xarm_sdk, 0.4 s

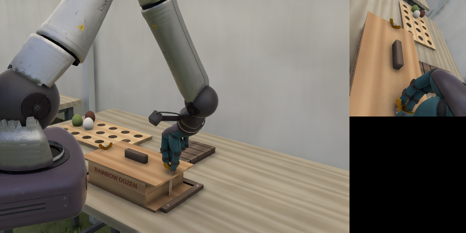R 411 180 104, 1 3 -100, -5 100 3, 7, tips 16 35 124, 24 59 125, 6 56 126, -10 43 56, -22 42 51. Base. Camera 69 -653 515, 37 88 -29, 93 -37 3
arm.set_servo_cartesian([411.4, 180.5, 104.3, 178.5, 0.7, -177.2])
arm.set_gripper_position(65)
arm.move_thumb(16.2, 35.0, 124.0)
arm.move_index(24.2, 58.6, 125.2)
arm.move_middle(6.3, 55.8, 125.5)
arm.move_ring(-10.3, 43.1, 56.1)
arm.move_little(-21.9, 41.8, 51.2)
base.move(0.0, 0.0, 0.0)

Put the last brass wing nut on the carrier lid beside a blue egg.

arm.set_servo_cartesian([411.2, 179.8, 101.5, 178.5, 0.8, -177.2])
arm.set_gripper_position(0)
arm.move_thumb(15.8, 45.0, 121.0)
arm.move_index(22.9, 53.3, 123.7)
arm.move_middle(6.1, 51.0, 123.5)
arm.move_ring(-10.4, 43.4, 56.0)
arm.move_little(-21.2, 41.0, 51.7)
